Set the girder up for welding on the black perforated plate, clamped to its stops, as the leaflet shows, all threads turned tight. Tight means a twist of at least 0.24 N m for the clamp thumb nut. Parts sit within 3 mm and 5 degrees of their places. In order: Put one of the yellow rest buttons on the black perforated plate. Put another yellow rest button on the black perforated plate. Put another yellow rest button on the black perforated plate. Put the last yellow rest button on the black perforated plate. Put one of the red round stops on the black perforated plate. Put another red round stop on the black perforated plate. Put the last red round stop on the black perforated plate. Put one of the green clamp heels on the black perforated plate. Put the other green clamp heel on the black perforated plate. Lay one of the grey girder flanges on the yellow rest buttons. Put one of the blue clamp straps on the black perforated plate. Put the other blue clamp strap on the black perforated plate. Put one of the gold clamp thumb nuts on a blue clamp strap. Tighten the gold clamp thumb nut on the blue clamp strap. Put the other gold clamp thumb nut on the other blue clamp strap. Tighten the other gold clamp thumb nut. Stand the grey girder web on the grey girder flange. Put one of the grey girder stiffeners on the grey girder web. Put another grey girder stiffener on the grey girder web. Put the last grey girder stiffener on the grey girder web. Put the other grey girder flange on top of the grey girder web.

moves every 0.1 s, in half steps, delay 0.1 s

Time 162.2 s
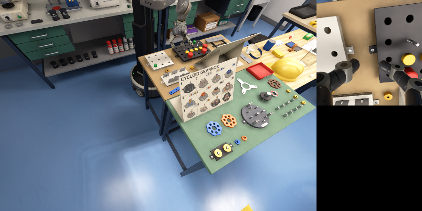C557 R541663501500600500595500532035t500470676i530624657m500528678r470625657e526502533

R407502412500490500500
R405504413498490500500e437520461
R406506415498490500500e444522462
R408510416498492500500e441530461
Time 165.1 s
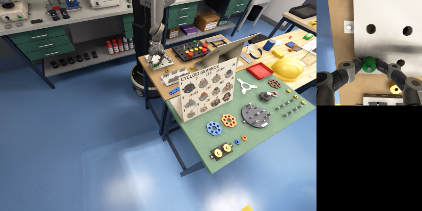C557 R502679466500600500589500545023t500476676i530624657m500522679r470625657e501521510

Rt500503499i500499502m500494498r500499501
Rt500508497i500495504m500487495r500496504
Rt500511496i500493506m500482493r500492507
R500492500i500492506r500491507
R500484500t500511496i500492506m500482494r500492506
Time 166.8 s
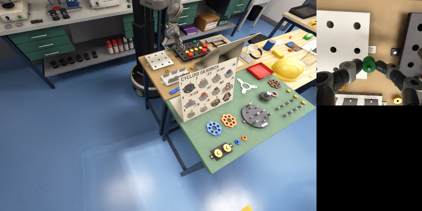C557 R536665504500600499589501545020t500477676i530595676m500520678r470597675e525501533

R579504592
R579506592
R577512589
R571518582
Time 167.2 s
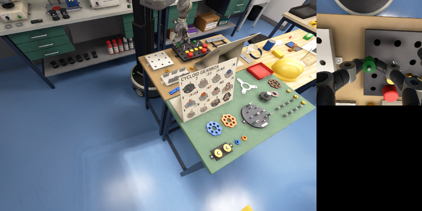C557 R553666524499600499589501545020t500477676i530595676m500520678r470595676e541501543

R550524559
R529524535
R513516514
hold
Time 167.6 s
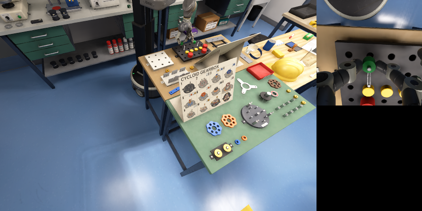C557 R561671533499600499589501545020t500477676i530595676m500520678r470595676e550504547

hold
hold
R500502502502498500500
R500508502
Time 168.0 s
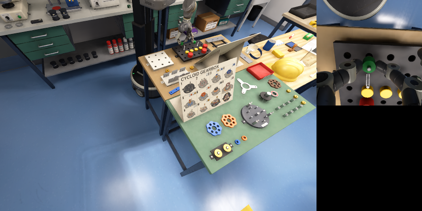C557 R561671534500600500589500545020t500477676i530595676m500520678r470595676e550505546

R498514500502500500500
R498516500
R500516500
R500516502
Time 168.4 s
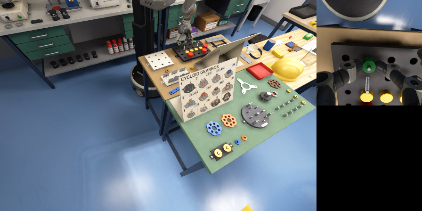C557 R561675534500600501589500545020t500477676i530595676m500520678r470595676e551508543

R500514500
R500508500
R500504500
hold
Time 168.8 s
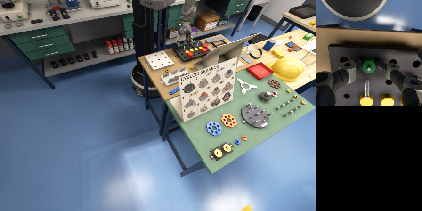C557 R561677534500600501589500546020t500477676i530595676m500520678r470595676e552510541

hold
Rt500509497m500487495
Rt500503499m500496499
Rt500499500m500501500
Rt500498500m500502500
Rt500497500m500503500
Rt500496500m500504500
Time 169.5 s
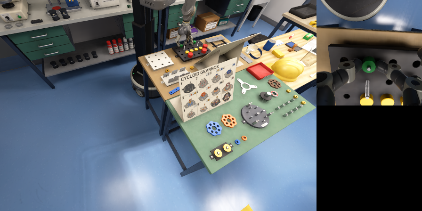C557 R561677534500600501589500545026t500474676i530595676m500523678r470595676e552510541

Rt500487500i500514492m500512500r500514493
Rt500481500i500519489m500519500r500520489
Rt500485500i500520488r500520488
Ri500516488r500515489
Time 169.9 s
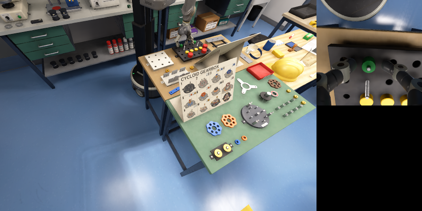C557 R561677534500600501589500545053t500461676i530610668m500537678r470610668e552510541

Ri500511491r500510492
Ri500507494r500507494
Ri500504497
R500498500
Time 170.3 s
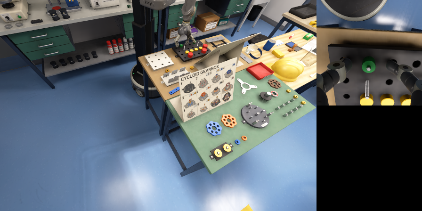C557 R561677534500600501589500545064t500455676i530624657m500543678r470623658e552510541

R500496500
R500490500r500501499
R500484500
R500474500
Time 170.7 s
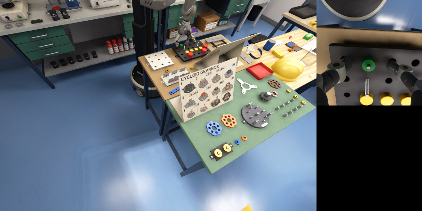C557 R561675534500600501589500545064t500455676i530624657m500543678r470624657e551508542

R505466503500502500500
R525466513500514500500
R550472525500526500500e522480559
R578480536500540500500
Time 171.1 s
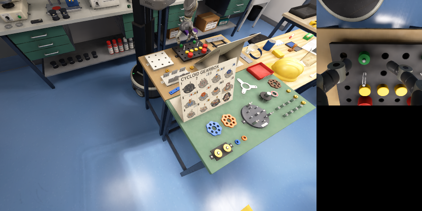C557 R566668536500600501593499536064t500455676i530624657m500543678r470625657e551502551

R596486544500548500500
R603492547500552498500
R604496551500554498500
R606498551500554498500
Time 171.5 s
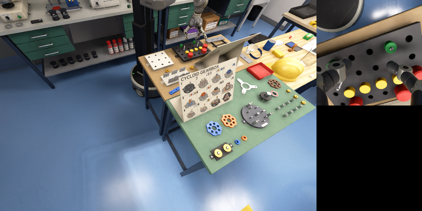C557 R588666547501600500600499497064t500455676i530624657m500543678r470625657e563504569

R608498550500554498500
R608498552500554498500
R608500552500554498500
R610500550500556498500e541546594
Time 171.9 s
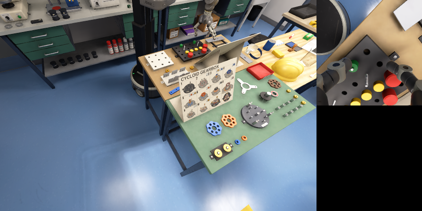C557 R612666558502600499590498456064t500455676i530624657m500543678r470625657e573511589

R610502550500556498500
R608504552498554498500
R608508550498554498500
R605516549498554498500
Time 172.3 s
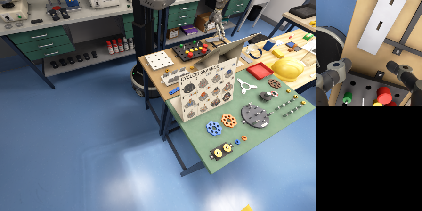C557 R637666569501600498563498422064t500455676i530624657m500543678r470625657e581524608

R599524546499550496500
R574530534499536496500
R545534520500522498500
R520524506500510498500
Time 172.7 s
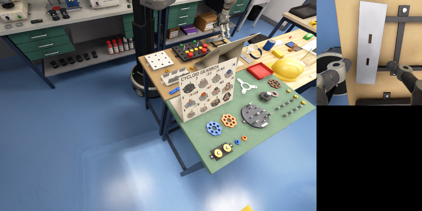C557 R653673577500600497538497407064t500455676i530624657m500543678r470625657e587539616

R504508499
hold
hold
R498512498
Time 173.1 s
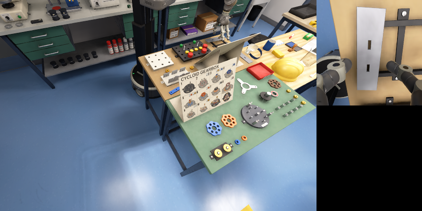C557 R654674577501600497537496407064t500455676i530624657m500543678r470625657e588540617

R497526496
R497536496
R498538498
R498532500
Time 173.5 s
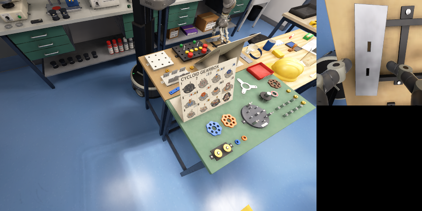C557 R653681577501600497537497407064t500455676i530624657m500543678r470625657e590544615

R498524500500502498500
R500514500
R500508500
R500504500
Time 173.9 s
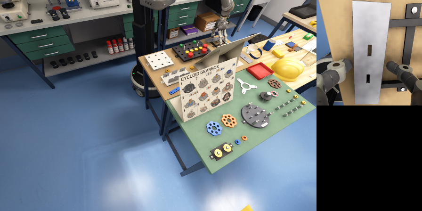C557 R653685577502600496536496407064t500455676i530624657m500543678r470625657e591547615

hold
Rt500499500
R500502500500500500500
Rt500504500m500496500
Rt500505500m500495500
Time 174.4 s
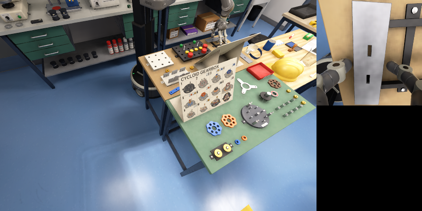C557 R653685577502600497536497407064t500455676i530624657m500543678r470625657e591547615

Rm500495500
Rt500505500m500495500
Rt500505500m500495500
Rt500505500m500495500
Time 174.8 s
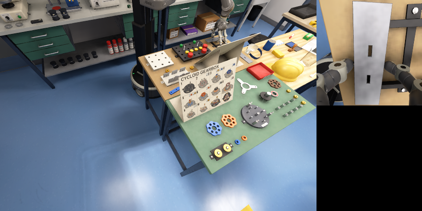C557 R653685577502600497536497407056t500459676i530624657m500538678r470625657e591547615

Rt500501500m500499500
Rt500508499i500497502m500487497r500497503
Rt500516496i500493506m500475492r500493506
Rt500522494i500492506m500467488r500493506
Ri500492506m500468489r500492506
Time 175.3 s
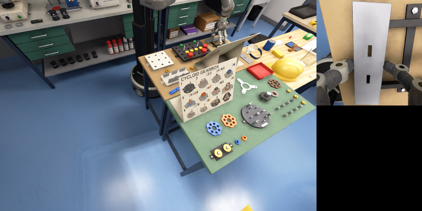C557 R653685577502600497536497407050t500461676i530620661m500535678r470620661e591547615

R500500498t500522494i500492506m500467489r500492506
R500496498i500492505r500492506
R500492498i500492505r500492505
R500482500i500492505r500492505
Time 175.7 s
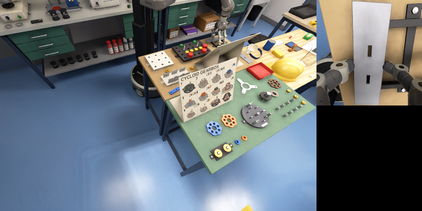C557 R653685577501600497536497407049t500462676i530611667m500534678r470612667e591547615

R495458497i500492505r500492505e487472509
R486434489i500492505r500492505e481452506
R461418467500498500500i500492504r500494503e472430493
R436418445500496500500
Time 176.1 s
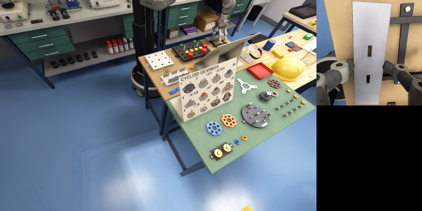C557 R651675575502600497537496407049t500462676i530600674m500534678r470601674e586536615

R419436428
R408458418500496502500i500498501r500497501
R402476415
R401486413500496502500t500522494r500497501
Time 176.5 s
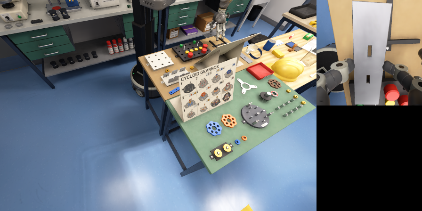C557 R633663559502600497539496408049t500462676i530596676m500534678r470597675e579520604

R401492413500496502500e483464436
R402498415500496502500e485472432
R402502415500496502500e483476424
R402506415500496500500e480482418
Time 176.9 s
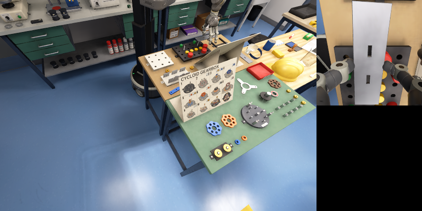C557 R611663540502600497542497409049t500462676i530595676m500534678r470595676e575513588

R402514415498496500500e481490412
R409524422e485500411
R436530445500498502500e492510426
R464532470e500518449
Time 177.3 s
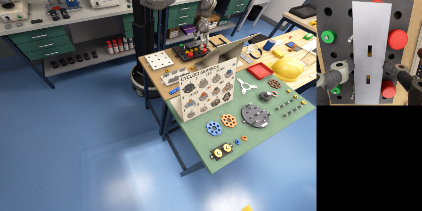C557 R593666524502600497544496410049t500462676i530595676m500534678r470595676e572512573

R486520489e504514477
Re501504496
hold
hold
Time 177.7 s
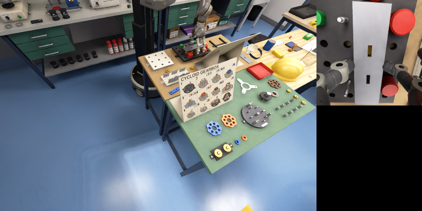C557 R588671520501600497545497411049t500462676i530595676m500534678r470595676e572515566

R500502500498500498500
R500506498
R500512500500500498500
R500514500
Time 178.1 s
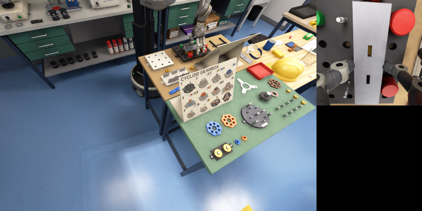C557 R588673520502600496545496411049t500462676i530595676m500534678r470595676e572515564

R498514500
R500510500
R504504499
R506498499
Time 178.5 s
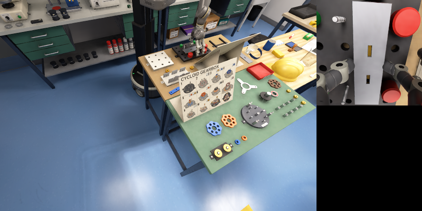C557 R588676520503600496545496411049t500462676i530595676m500534678r470595676e573517562

R506498499
hold
hold
hold
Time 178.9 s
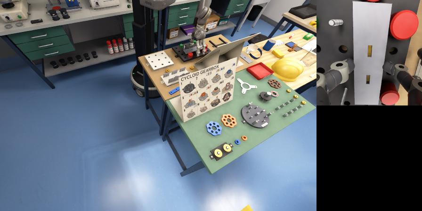C557 R589676520503600496545496411049t500462676i530595676m500534678r470595676e574518562

R500498500t500511498m500483496
Rt500501500m500499500
Rt500498500m500501500
Rt500497500m500502500
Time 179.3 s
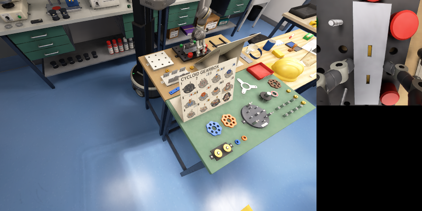C557 R589676520503600496545496411053t500460676i530595676m500536678r470595676e574518562

Rt500497500m500503500
Rt500495500i500508496m500507500r500509496
Ri500517491m500506500r500517491
Rt500498500i500519489r500517490
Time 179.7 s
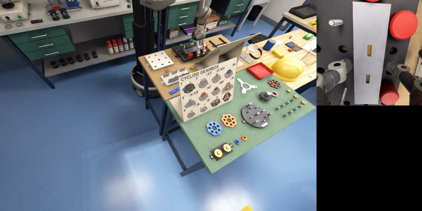C557 R589676520503600496545495411063t500456676i530603673m500542678r470603672e574518562

Ri500516489m500501500r500516489
Ri500512490r500514490
Ri500510492r500510492
R500498500r500506495
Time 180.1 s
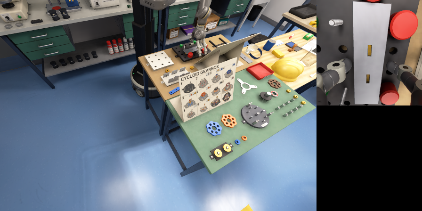C557 R589676520503600496545495411064t500455676i530621660m500543678r470622660e574518562

R500492500
R500486500
R500478500
R500470500
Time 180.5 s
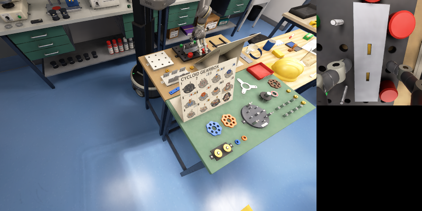C557 R589673520503600496545495411064t500455676i530624657m500543678r470625657e573516564

R499452496
R498430488
R491426467502500502500i500500499e479470527
R485446436505500503500
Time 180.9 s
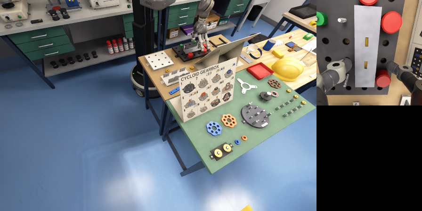C557 R588660516503600497545496411064t500455676i530624658m500543678r470624657e568508570

R486476421505500505500i500501499
R486504431505502505500
R492512459
R497508484
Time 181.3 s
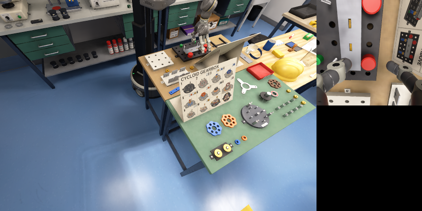C557 R586658503500600500545500411064t500455676i530625657m500543678r470625657e569512563

hold
hold
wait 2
Rt500497501m500503501
Rt500486504m500514503
